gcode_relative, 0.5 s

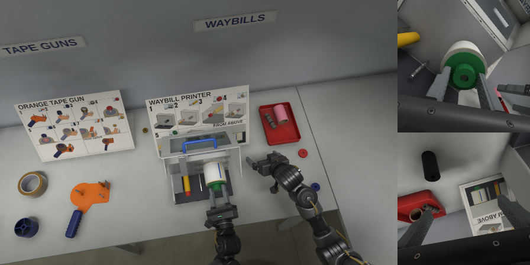R 613 -259 118, 71 0 -71, 13 98 13, 110. L 564 -37 113, 97 -25 0, -21 -83 52, 45. Camera 300 134 1293, 40 -16 -90, -40 -92 -2

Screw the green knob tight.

T2 G91 G1 X0.0 Y-0.3 Z0.1 A-41.3 B9.6 C-3.7 S44.7
